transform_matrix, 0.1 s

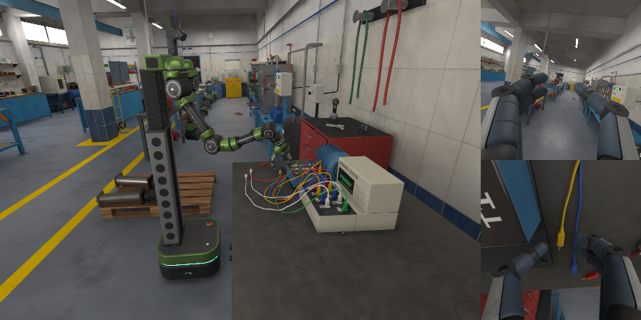R 640 -407 985, 0 12 -99, -100 5 0, 41, tips 0 -30 145, 12 28 146, -12 28 146. L 206 690 1329, -18 89 42, 98 15 11, 40, tips 0 29 146, 12 -28 147, -12 -28 146. Base. Camera 336 -1722 1531, 5 94 -35, 100 -7 -3
right matrix: -0.045 -0.999 0.004 0.640 -0.991 0.045 0.122 -0.407 -0.122 0.002 -0.992 0.985; gripper: 0.041; thumb: 0.000 -0.030 0.145; index: 0.012 0.028 0.146; middle: -0.012 0.028 0.146
left matrix: -0.033 0.983 -0.180 0.206 -0.431 0.148 0.890 0.690 0.902 0.107 0.418 1.329; gripper: 0.040; thumb: 0.000 0.029 0.146; index: 0.012 -0.028 0.147; middle: -0.012 -0.028 0.146
base: 0.000 0.000 0.000

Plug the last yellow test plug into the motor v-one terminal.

right matrix: -0.067 -0.998 -0.018 0.639 -0.989 0.064 0.134 -0.407 -0.133 0.027 -0.991 0.983
left matrix: -0.034 0.983 -0.180 0.205 -0.431 0.149 0.890 0.691 0.902 0.108 0.418 1.328; thumb: 0.000 0.029 0.145; middle: -0.012 -0.029 0.146
